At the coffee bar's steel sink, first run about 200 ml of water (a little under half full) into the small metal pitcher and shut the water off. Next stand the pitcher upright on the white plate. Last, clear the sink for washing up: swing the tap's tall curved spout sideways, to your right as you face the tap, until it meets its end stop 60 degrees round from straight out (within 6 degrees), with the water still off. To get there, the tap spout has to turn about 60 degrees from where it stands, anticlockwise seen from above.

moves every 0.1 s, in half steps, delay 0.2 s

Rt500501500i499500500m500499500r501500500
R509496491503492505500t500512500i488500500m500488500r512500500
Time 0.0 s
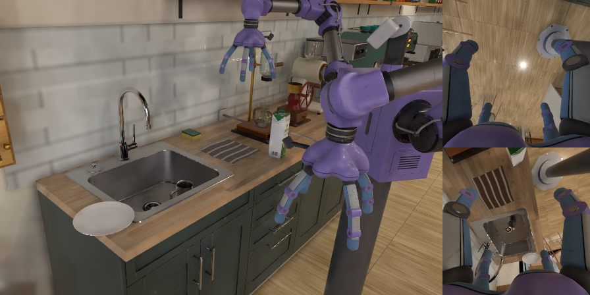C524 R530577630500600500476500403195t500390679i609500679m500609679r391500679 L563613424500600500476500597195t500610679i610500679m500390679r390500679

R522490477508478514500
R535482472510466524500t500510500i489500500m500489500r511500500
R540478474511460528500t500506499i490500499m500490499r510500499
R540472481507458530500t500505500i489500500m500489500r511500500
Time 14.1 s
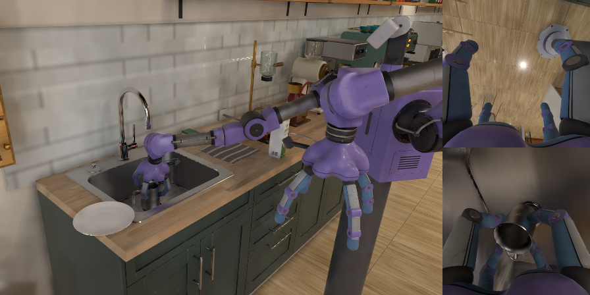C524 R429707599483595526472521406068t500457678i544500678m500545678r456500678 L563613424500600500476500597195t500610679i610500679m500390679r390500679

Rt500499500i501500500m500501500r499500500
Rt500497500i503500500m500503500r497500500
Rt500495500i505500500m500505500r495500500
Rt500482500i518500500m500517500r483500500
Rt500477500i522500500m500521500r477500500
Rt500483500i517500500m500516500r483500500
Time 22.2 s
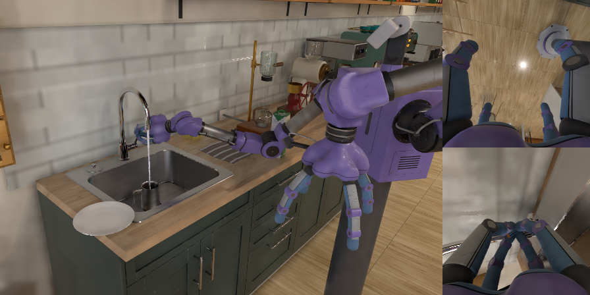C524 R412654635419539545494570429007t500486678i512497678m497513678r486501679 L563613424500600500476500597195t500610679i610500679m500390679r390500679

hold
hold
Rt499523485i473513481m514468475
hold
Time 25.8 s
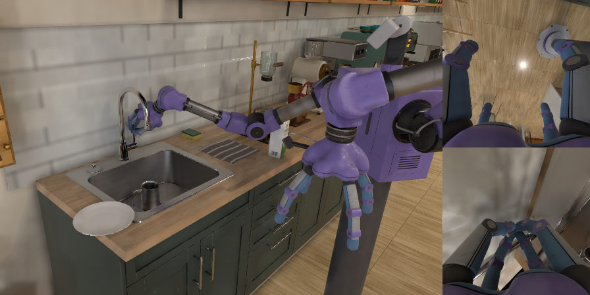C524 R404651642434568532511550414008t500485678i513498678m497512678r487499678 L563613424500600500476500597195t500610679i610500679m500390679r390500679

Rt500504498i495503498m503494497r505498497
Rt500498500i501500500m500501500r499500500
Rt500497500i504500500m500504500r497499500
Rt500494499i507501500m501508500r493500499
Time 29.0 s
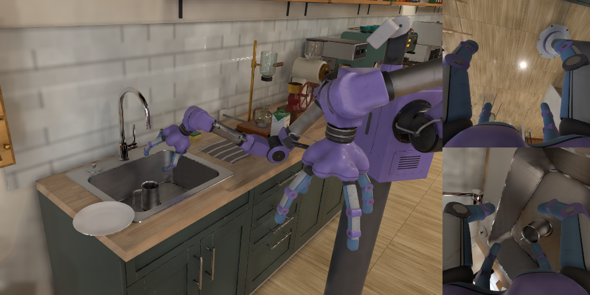C524 R442674612440578520540550423123t500428679i572500679m500571679r428500679 L563613424500600500476500597195t500610679i610500679m500390679r390500679

R525542457491482496500
R514544470493486495500
R501542481494490497500
R493536490
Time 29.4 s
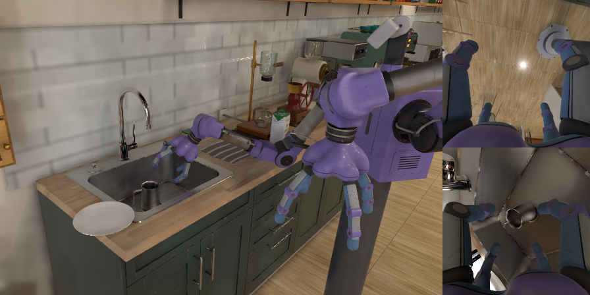C524 R449683601441580505552544427123t500428679i572500679m500571679r428500679 L563613424500600500476500597195t500610679i610500679m500390679r390500679

R495520496
hold
R500500500
hold
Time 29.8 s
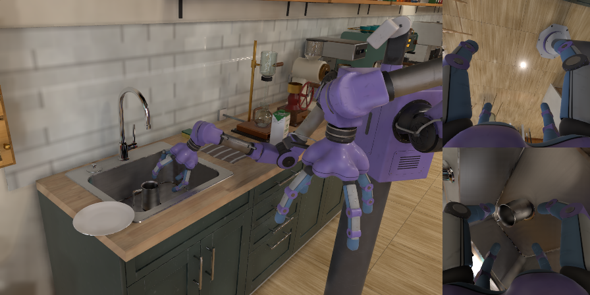C524 R448689599441581502555542428123t500428679i572500679m500571679r428500679 L563613424500600500476500597195t500610679i610500679m500390679r390500679

R497502499
R489520501
R479540500
R470558500
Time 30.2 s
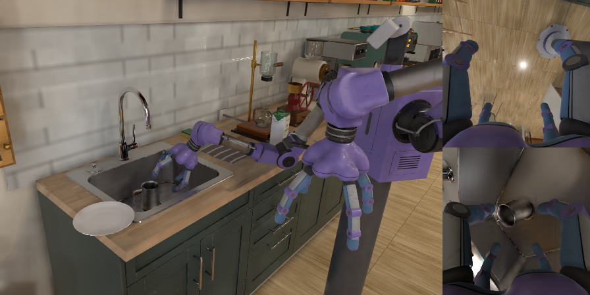C524 R448689599441581502555542428123t500428679i572500679m500571679r428500679 L563613424500600500476500597195t500610679i610500679m500390679r390500679

R469562501
R471560502
R475552500
R479542500
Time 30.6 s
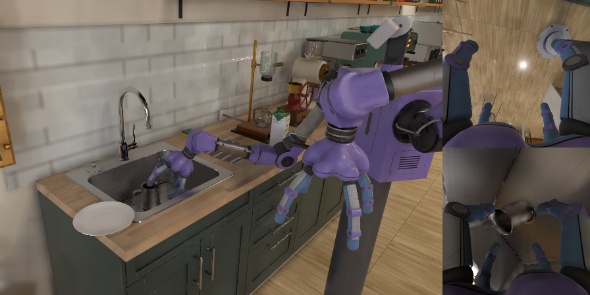C524 R442701599442581502555541428123t500428679i572500679m500571679r428500679 L563613424500600500476500597195t500610679i610500679m500390679r390500679

R484532500
R491516500
hold
hold
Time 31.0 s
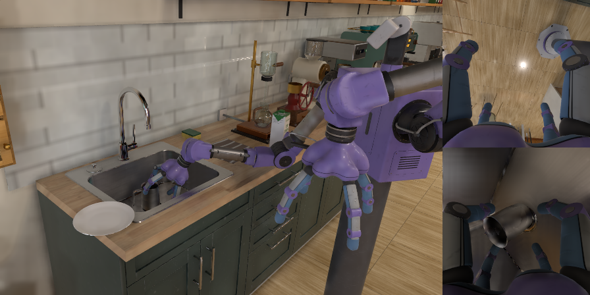C524 R438710599442581502555541428123t500428679i572500679m500571679r428500679 L563613424500600500476500597195t500610679i610500679m500390679r390500679

Rt500506500i494500500m500494500r506500500
Rt500512500i488500500m500488500r512500500
Rt500512500i488500500r512500500
Rt500512500i488500500m500488500r512500500
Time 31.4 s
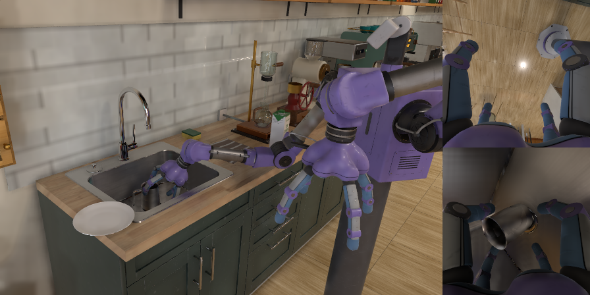C524 R438710599441581502555542428118t500431679i570500679m500569679r431500679 L563613424500600500476500597195t500610679i610500679m500390679r390500679

Rt500499500i488500500m500489500
Rt500504499i495500499m500495499r507500499
R500502500t500513497i485500496m500485496r520498495
Rt500524493i476500491m500476491r530498490
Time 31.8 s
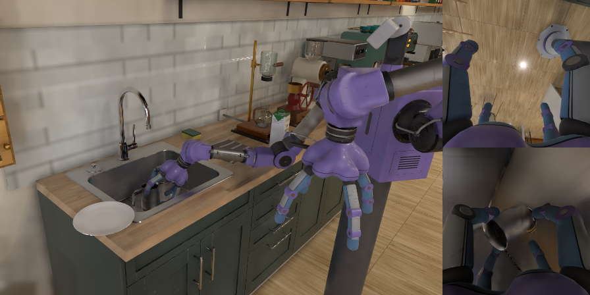C524 R438709599441581502555541427097t500438679i555500679m500554679r439501679 L563613424500600500476500597195t500610679i610500679m500390679r390500679

R500498500t500524493i475500491m500475491r532497490
R502488499500498500500t500526493i479500493m500479493r535492489
R502474499i490500497m500489497r534486490
R500458496501498502500t500520495i498500501m500497501r529482492
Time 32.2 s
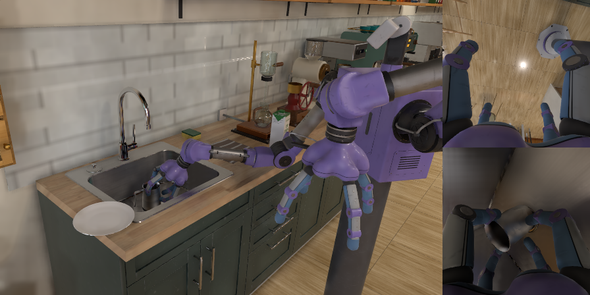C524 R437709598441581501555541427066t500446677i532500670m500531671r446510677 L563613424500600500476500597195t500610679i610500679m500390679r390500679

R496444488502498504500t500516496i505501503m499503502r519477495
R496438475501494502500t500512497i510502505m499510504r512477497
R494436463501490502500t500509498i514503505m500515505r507480498
R491438448501486502500t500507498i514499504m500514504r504483499
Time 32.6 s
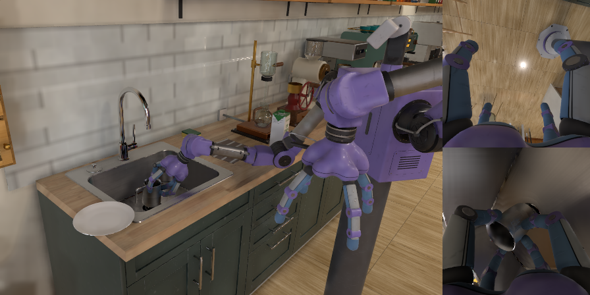C524 R437700597440580501556542429064t500445678i530500671m500529672r451513677 L563613424500600500476500597195t500610679i610500679m500390679r390500679

R488438436500484500500t500506499i512498503m500510503r505485499
R486436428498482501500t500508498i505498501m500503501r509486498
R486432423498480501500t500515496i495499498m500494498r517486495
R487432421500480500500t500519495i487500496m500487496r524486493
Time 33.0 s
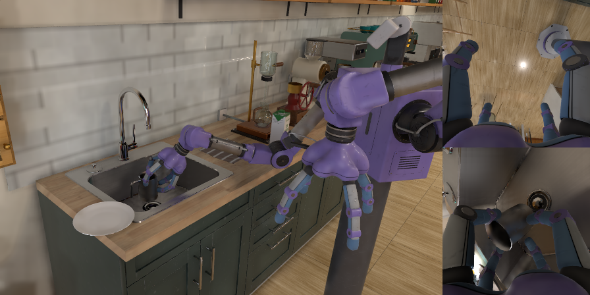C524 R435687585441580495563542435081t500444679i545500676m500544677r444506679 L563613424500600500476500597195t500610679i610500679m500390679r390500679

R486430419500480500500t500520494i487500496m500487495r525486492
R486432419498480501500t500516496i493500498m500493498r524485493
R484434420498478501500t500513496i501500500m500501500r520483494
R478442416500476500500t500510498i507500503m500507503r516483496
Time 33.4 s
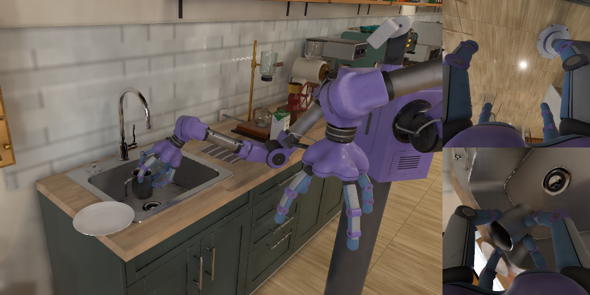C524 R432673568442580486572542445067t500446678i534500673m500533673r446508679 L563613424500600500476500597195t500610679i610500679m500390679r390500679

R472448413501472502500t500508498i510500503m500510503r512485497
R466458411498470501500t500507498i509500503m500509503r510486497
R464464415498470501500t500507498i506500502m500507502r510487498
R466472419498472501500t500509498i501500501m500501501r512486497
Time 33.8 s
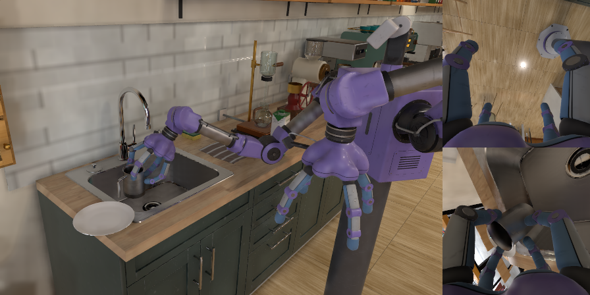C524 R427662549446580475581543460075t500445679i540500675m500539675r446508679 L563613424500600500476500597195t500610679i610500679m500390679r390500679

R468478422499476503500t500516496i494500498m500494498r518486495
R473490428499484503500t500517495i491500497m500491497r521485494
R478498433498490501500t500515496
R481506440t500512496i498500499m500498499r519485494
